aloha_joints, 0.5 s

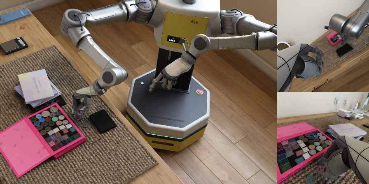R joints 84 69 -87 110 61 -102 167, 692 -407 35, 44 -7 -90, -19 -98 -2, 0, tips 17 39 134, 17 61 135, 7 47 75, -11 44 67. L joints 111 52 -86 119 72 -48 63, 595 -61 184, 12 -12 -99, -71 68 -17, 0, tips 27 -85 102, 31 -119 131, 6 -44 71, -10 -41 63. Torso joints 445. Camera 1711 -99 1319, -68 -4 -73, -14 99 8
[1.937, 0.906, -1.502, 2.083, 1.261, -0.836, 1.096, 0.00, 0.027, -0.085, 0.102, 0.031, -0.119, 0.131, 0.006, -0.044, 0.071, -0.010, -0.041, 0.063, 1.467, 1.207, -1.514, 1.914, 1.063, -1.782, 2.917, 0.00, 0.017, 0.039, 0.134, 0.017, 0.061, 0.135, 0.007, 0.047, 0.075, -0.011, 0.044, 0.067, 0.445]

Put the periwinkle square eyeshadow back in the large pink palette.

[1.937, 0.906, -1.502, 2.083, 1.261, -0.836, 1.096, 0.00, 0.027, -0.085, 0.103, 0.031, -0.119, 0.131, 0.006, -0.044, 0.070, -0.010, -0.041, 0.063, 1.480, 1.212, -1.503, 1.912, 1.076, -1.796, 2.904, 0.00, 0.017, 0.043, 0.133, 0.017, 0.058, 0.134, 0.007, 0.047, 0.075, -0.011, 0.044, 0.067, 0.445]
